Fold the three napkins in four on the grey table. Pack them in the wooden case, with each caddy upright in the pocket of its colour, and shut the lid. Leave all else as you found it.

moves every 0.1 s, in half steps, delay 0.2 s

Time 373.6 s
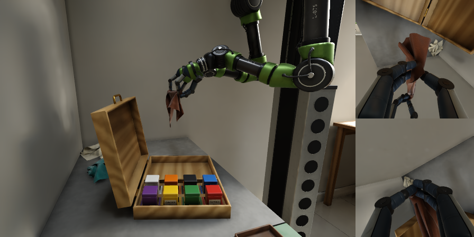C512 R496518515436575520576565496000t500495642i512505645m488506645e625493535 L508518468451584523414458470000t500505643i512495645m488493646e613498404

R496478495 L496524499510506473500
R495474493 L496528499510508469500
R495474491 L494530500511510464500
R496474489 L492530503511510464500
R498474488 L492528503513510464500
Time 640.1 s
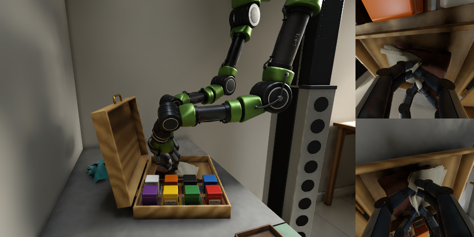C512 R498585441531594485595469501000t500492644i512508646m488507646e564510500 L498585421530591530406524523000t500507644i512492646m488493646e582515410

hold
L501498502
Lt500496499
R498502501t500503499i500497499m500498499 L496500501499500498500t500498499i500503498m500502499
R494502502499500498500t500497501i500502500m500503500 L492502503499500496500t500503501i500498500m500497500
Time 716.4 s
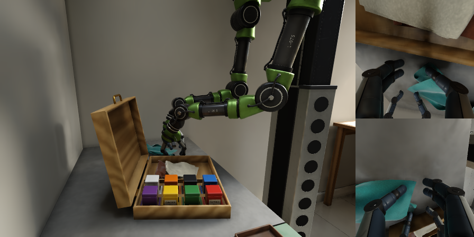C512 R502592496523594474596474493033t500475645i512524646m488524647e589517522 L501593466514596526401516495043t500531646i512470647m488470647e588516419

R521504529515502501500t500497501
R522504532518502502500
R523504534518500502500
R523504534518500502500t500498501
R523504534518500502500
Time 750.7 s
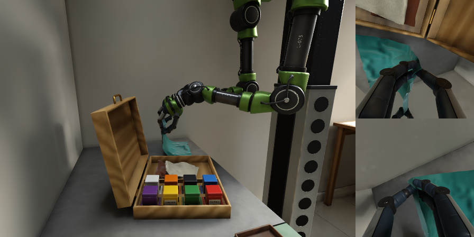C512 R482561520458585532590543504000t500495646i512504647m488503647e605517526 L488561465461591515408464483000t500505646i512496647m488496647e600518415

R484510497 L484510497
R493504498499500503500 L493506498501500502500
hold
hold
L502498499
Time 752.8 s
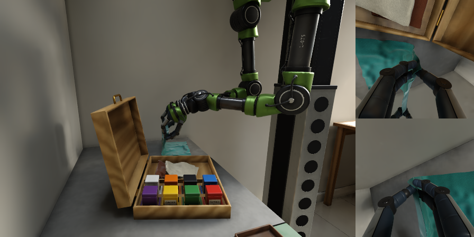C512 R488568521454583532588547506000t500495646i512504647m488503647e610516527 L493568465456589514411458482000t500505646i512496647m488496647e604518413

R551524505501498510500 L546524505499498509500
R550524503501496510500 L546526505499498509500
R550528503501496510500 L546528505499498509500
R546530505501496508500 L543528506499498509500
R544532505501498508500 L542532504499498509500
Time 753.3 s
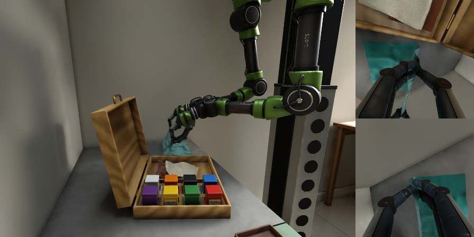C512 R497573522448579532585552508000t500495646i512504647m488503647e619514530 L501573466450586513414453481000t500505646i512496647m488496647e609517408

R542534504501498508500 L539534503501500508500
R541536502501498508500 L537538504501500508500
R539540503501496508500 L535538502501500508500
R537540504501496508500 L535542502499498509500
R536542504501498508500 L533542503
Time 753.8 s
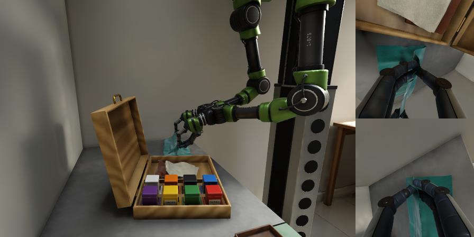C512 R505580522443576531582557510000t500495646i512504647m488503647e625512534 L509579467445583512417448481000t500505646i512496647m488496647e611517405

R536542504500498506500 L531542504498498507500
R533542503500498506500 L529542504
R529536503 L525538504499500504500
R522530501499498504500 L520530501499500504500
L513518500
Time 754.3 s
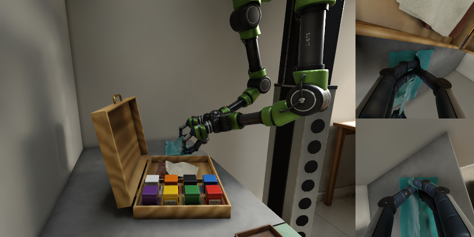C512 R512588523439573531579561511000t500495646i512504647m488503647e627511536 L515587468441580511420444480000t500505646i512496647m488496647e611517404

R506510500
L504504499
hold
hold
hold
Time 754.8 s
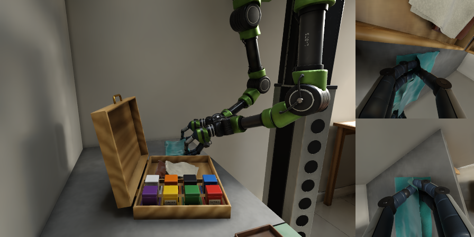C512 R514591523438572530578562512000t500495646i512504647m488503647e626511536 L517591468440579511421442480000t500505646i512496647m488496647e610517404

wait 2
R500498500 L498498501
R498498501m500486493 L496498499t500484491i500513494m500513494
R498496501t500511494i500492496m500492495 L496496499t500490494i500508496m500507496
R500494500501500502500t500504497i500497498m500498497 L497496499t500497497i500502498m500502498
R502492499t500490499i500510499m500511499 L502492499t500511500i500489500m500489500
R506490500t500496500i500503500m500504500 L506490500t500505500i500495500m500496500
R513490502t500487501i500512500m500513500 L513490502t500514501i500486501m500487501
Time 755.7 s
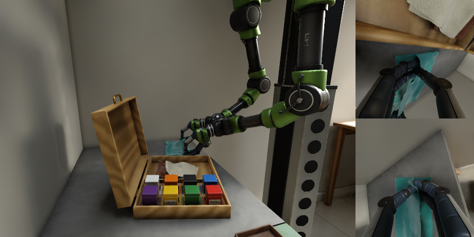C512 R513590523438572530578562511000t500495645i512505647m488504647e626511536 L516590468440579511421443480000t500505645i512496646m488496646e610517404

R520492503t500495501i500505501m500506501 L520492503t500505500i500495500m500495500
R527492503t500488500i500512500m500512500 L527494503t500511500i500488500m500488500
R529494503t500497500i500504500m500503500 L529494503t500503500i500497500m500496500
R530492502t500492500i500509500m500508500 L529492503t500508500i500492500m500492500
R529490503t500497500i500503500m500503500 L529492503t500504500i500496500m500496500
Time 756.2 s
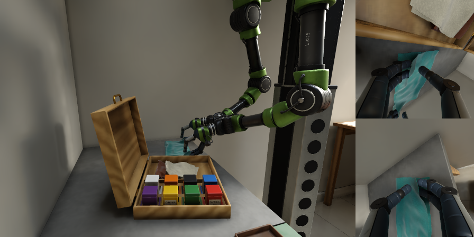C512 R516589524437572530577562512015t500483646i512515647m488516647e628510538 L518589468440579511421443480016t500517645i512484646m488484647e611517402

R529490503t500494500i500506500m500506500 L529490503t500505500i500495500m500495500
R529488503t500497500i500503500 L529488503t500503500i500496500m500496500
R526486501t500497500i500504500m500504500 L529486503
R526484501t500497500i500503500m500503500 L526484501t500503500i500497500m500497500
R522482503501502496500 L522480503501500497500t500502500
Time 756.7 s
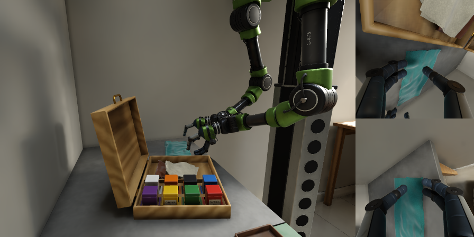C512 R521587524437572530577562512031t500475646i512523647m488523647e631508542 L524587469440579511421442480032t500525645i512476647m488476647e612516399

R520478501500502494500t500497500i500503500m500503500 L520478501502500495500t500502500i500498500m500498500
R518476502500502494500i500502500m500502500 L516476503502500493500
R515472501500502494500t500498500i500502500m500502500 L515474501502502493500t500502500i500498500m500498500
R513472500500502494500 L511472500502502493500
R511470500500502494500t500498500i500502500m500502500 L511472500502502493500t500502500i500498500m500498500
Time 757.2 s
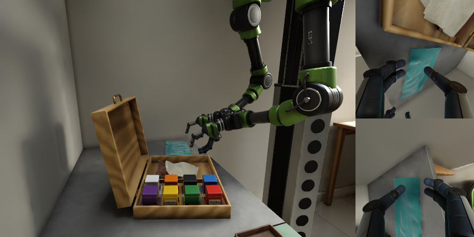C512 R526584525439573531579560511039t500471646i512527647m488527647e634505547 L528584469441580511420444480038t500528645i512473647m488473647e612516396

R509472501500502494500t500499500 L508470499500502494500
R506470500500502494500t500498500i500502500m500502500 L506470500500502494500t500502500i500498500m500498500
R504470501500502494500t500499500 L506470500500500494500m500499500
R504470499500502494500t500499500 L504470501500500494500m500499500
R502474499 L504474499
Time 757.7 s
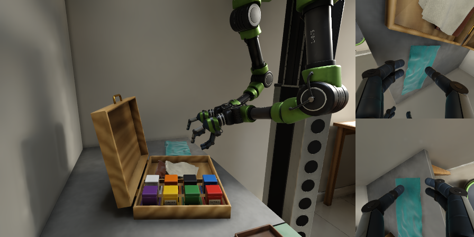C512 R528578525443576531581557510043t500470646i512529647m488529647e636503550 L530578469445583512417448481043t500530645i512471647m488471647e614515393

R502478499499502496500 L502480499501500496500
L500486500
hold
hold
hold
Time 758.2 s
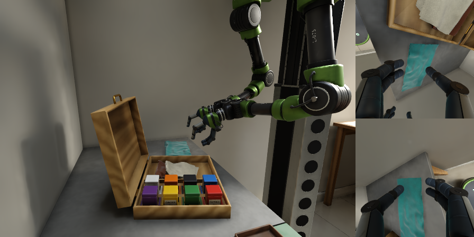C512 R528574525446578531583554508044t500469646i512530647m488530647e638502551 L531574469448585512415451481045t500531645i512470647m488470647e615515392

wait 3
L500502500
hold
hold
L499500498
hold
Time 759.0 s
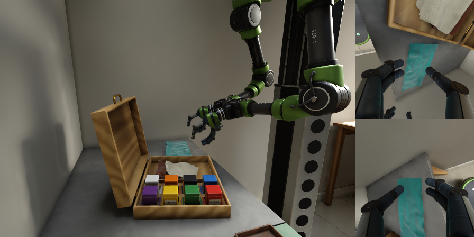C512 R528573525446578531584554508044t500469646i512530647m488530647e638502551 L531573469448585512415451481045t500531645i512470647m488470647e615515392

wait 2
R497498497496506501500t500499500i500501500m500501500 L490484495501512510500i500499500m500499500
R496498495490510501500 L478470493502524518500t500501500
R493498492482518502500 L466460489501534525500
R492496488475522502500t500499500i500501500m500501500 L459460487499538528500i500499500m500499500
R488496483470526504500 L452466492497540527500t500501500
R487496481467530503500t500499500i500501500m500501500 L447474500494540524500t500501500i500499500m500499500
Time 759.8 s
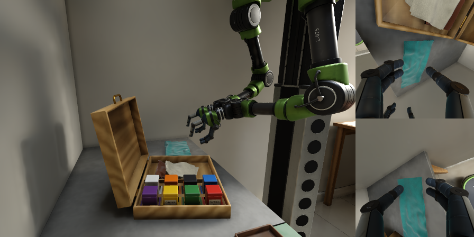C512 R528573525447579530583555502046t500468646i512531647m488531647e637503551 L528570469444581518417445488046t500532645i512469647m488469647e618514390

R486498479465532502500 L440482511490540520500
R486498478465532502500t500499500i500501500m500501500 L438488518489540517500t500501500i500499500m500499500
R487498475463532503500 L438492522486540515500
R486498473465532502500t500499500i500501500m500501500 L442496523485540512500t500501500i500499500m500499500
R485498471464532500500 L445502524482540509500i500499500
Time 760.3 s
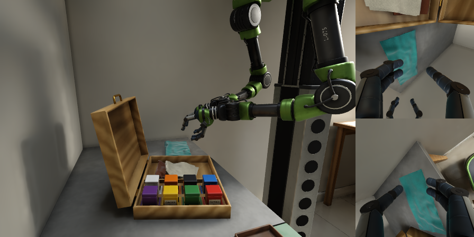C512 R525573521450584523580554474047t500467646i512532647m488532647e633505549 L517565470439573531426433512048t500533645i512468647m488468647e624513393

R487498471464534500500t500499500i500501500m500501500 L447508525480540503500t500501500i500499500m500499500
R487498471463534498500 L448512527479540501500i500499500
R487498469465534498500t500499500i500501500m500501500 L451516528478542497500t500501500i500499500m500499500
R488500466465532498500i500501500 L455520529477542495500i500499500m500499500
R489502464467532497500t500499500i500501500m500502500 L461522529476542492500t500501500i500499500m500499500
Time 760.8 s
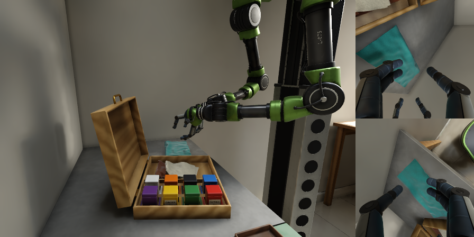C512 R523573515453587512570545445049t500466646i512533647m488532647e629508547 L506565475444574538437433538050t500534645i512467647m488467647e619516403

R490506461469530496500i500501500m500501500 L470522528473540490500i500499500m500499500
R492508458472528493500t500499500i500501500m500501500 L476522528473540490500t500501500i500499500m500499500
R491510457474526492500i500501500 L483522529473540489500i500499500m500499500
R491510457474526492500t500499500i500501500m500501500 L487522528474540486500t500501500i500499500m500499500
R492512458476526492500t500499500i500501500 L489522529473538484500i500499500m500499500
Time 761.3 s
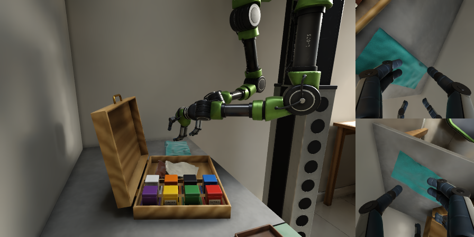C512 R520574508456590502557529423051t500465646i512534647m488534647e623511543 L499570481458582538449444565051t500535645i512466647m488466647e607518411

R491514463478528491500t500499500i500501500m500502500 L490524527473538484500t500501500i500499500m500499500
R491516469480528490500t500499500i500501500m500501500 L490524527472536482500i500499500m500499500
R489516474480530490500t500499500i500501500m500501500 L492524526472536480500t500501500i500499500m500499500
R488516479481530490500i500501500 L492524526471534478500i500499500m500499500
R490516483483530489500t500499500i500501500m500501500 L492524526470532477500t500501500i500499500m500499500
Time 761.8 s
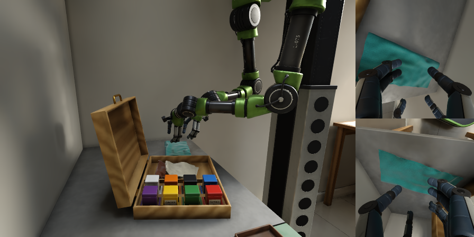C512 R518576501461592495543513411053t500464646i512535647m488535647e616514539 L497575487476592531464461585053t500536645i512465647m488465647e593517417

R488518485485530488500i500501500 L492522524470530477500i500499500m500499500
R489518487487528488500t500499500i500501500m500501500 L491522522470528475500t500501500i500499500m500499500
R490518489488526490500t500499500i500501500m500501500 L493520522471526472500i500499500m500499500
R490516491490524489500t500499500i500501500 L494518519472524470500t500501500i500499500m500499500
R492514494492520490500t500499500i500501500m500501500 L496514514475520473500t500501500i500499500m500499500
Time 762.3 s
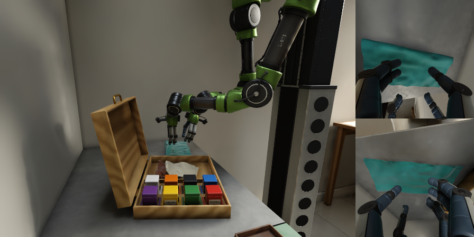C512 R516580497466594492524500403055t500463646i512535647m488536647e609516533 L495580491495599515479484597055t500537645i512464646m488464647e577513426

R494510496495514493500 L497508510479514478500
L500504506486508484500
R501502497499504498500 L501500502493504492500
hold
hold
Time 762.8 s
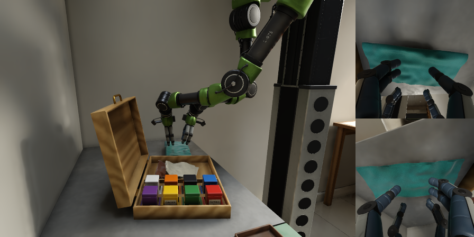C512 R514583496470595491512494401057t500462645i512536647m488536647e605517529 L494584494513599499491502600057t500538645i512464646m488464647e562504436

hold
hold
R499508498 L500508500
R499520498 L500520500
R501536497 L500536500
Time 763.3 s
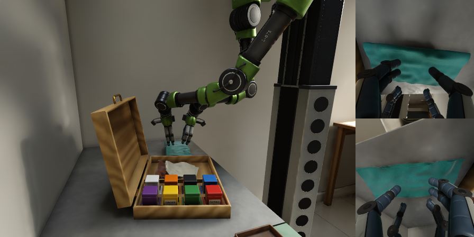C512 R514583496470595491511494401057t500462645i512536647m488536647e605517529 L494584494514599498491504600057t500538645i512464646m488464647e560503437

R502546499 L499546498
R502548499 L499546498
R502540499 L499540498
R502526499 L499524498
hold
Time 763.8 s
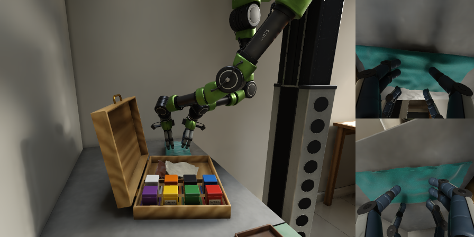C512 R514589496470595491511494401057t500462645i512536647m488536647e603517528 L494589494515599497492504600057t500538645i512464646m488464647e557501439

hold
R501500497499500503500 L502500499
hold
hold
hold
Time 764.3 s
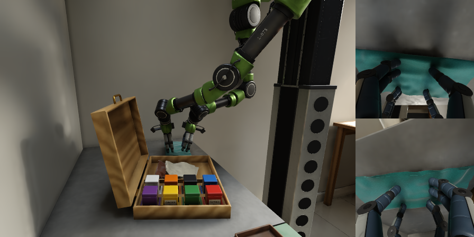C512 R514593496470595491511494401057t500462645i512536647m488536647e603517528 L494593494514599498491504600057t500538645i512464646m488464647e555499440

hold
R502498499
L504498499
L506498498
hold
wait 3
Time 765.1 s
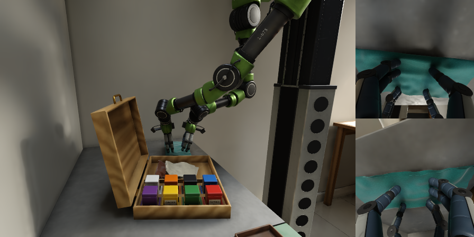C512 R513593496470595490511494401057t500462645i512536647m488536647e603517528 L494594494514599498491504600057t500538645i512464646m488464647e555500440

R502500499 L501500497
R502502499 L501502497
R502504499 L501504497
R502506499t500501500i500499500m500499500 L502506499t500499500m500501500
R502506499t500504500i500497500m500497500 L502506499t500496500i500503500m500503500
R502506499499498498500t500508499i500494499m500494499 L502508499t500492499i500506499m500506499
Rt500514497i500490498m500489498 L503506497498500501500t500486498i500511499m500511499
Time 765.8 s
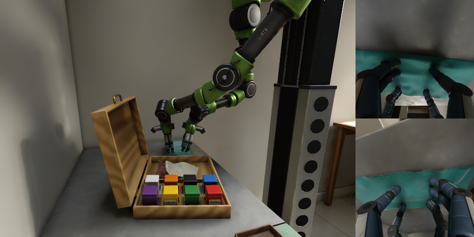C512 R513593496469595490511494401057t500462645i512536647m488536647e603517528 L494594494514599498491504600057t500537645i512464646m488464647e555499440

R501504497t500518496i500487497m500487497 Lt500483497i500514498m500513498
R501502497t500515497i500488498m500489498 Lt500486497i500512498m500511498
Rt500507500i500492500 L504502499t500493499i500508499
R502500499t500501501m500497501 Lt500499501i500504501m500504500
R503502501498500501500t500497502i500500501m500500501 L504502501m500501501
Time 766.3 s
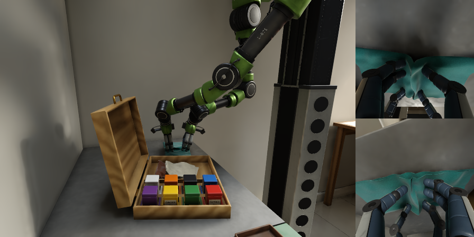C512 R513594496470595490512493401027t500479642i512524644m488523644e603517528 L494595494514599497491504600027t500520642i512476644m488477645e555499440

R503504501t500496502i500502502m500502502 L504504501497500499500t500504502i500499502m500499502
R503504501497500499500t500494502i500504502m500504502 L504504499t500506502i500497502m500496502
Rt500494502i500505502m500505501 Lt500507502i500495502m500495501
R502504499497498499500t500496502i500503502m500502501 Lt500506502i500497501m500498500
Rt500495502i500503501 Li500497501m500499500
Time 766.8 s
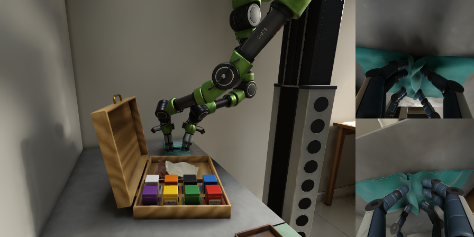C512 R513594495470595489512492401026t500479644i512521645m488522646e603517528 L494594494514599496491505599024t500520643i512479645m488478646e554498441

Rt500495502i500503501m500499500 Lt500506502i500497501
Rt500494502i500503501 Lt500506503i500497502
Rt500493502 Lt500507503i500496502
L504506499t500507503
R501506502t500493502 Lt500507502
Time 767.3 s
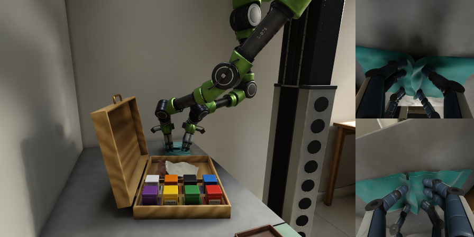C512 R514594495471595488512491401029t500478644i512524646m488524647e603517528 L494594494514599496491505599029t500522644i512477646m488476646e554498441

Rt500492502 Lt500508502
hold
R501506502498500501500t500495502i500500501 L504508499497500499500t500503501i500499500
Rt500502500i500496499m500497499 L506506498496500499500t500497499i500503499m500502499
R501504502496500499500t500507498i500493498m500493498 L504504499494500500500t500492498i500507498m500505499
R501504502494500500500t500513496i500488496m500489497 Lt500487496i500511497m500509498
Rt500514495i500488496m500489497 L504502499494500500500t500486495i500512497m500511497
R502500499494498500500t500511497i500490498m500491498 L504502499496500499500t500488496i500510497m500510497
